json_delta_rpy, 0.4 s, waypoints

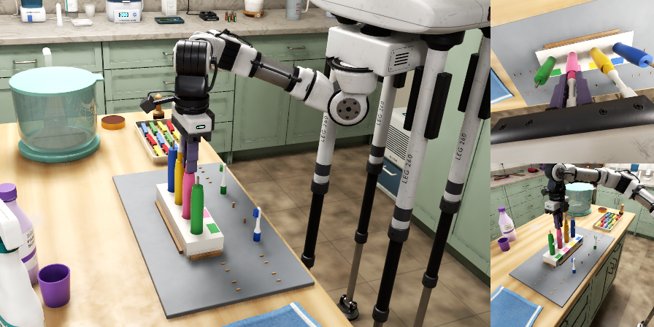R 759 39 177, 1 0 -100, -25 -97 0, 14. Camera 1312 873 692, -57 -68 -45, -78 62 6

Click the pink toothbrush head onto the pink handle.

{"arm": {"position": {"x": 0.1, "y": -0.1, "z": -2.3}, "rotation": {"roll": -0.3, "pitch": 0.5, "yaw": 0.4}, "grip": 0.29}}
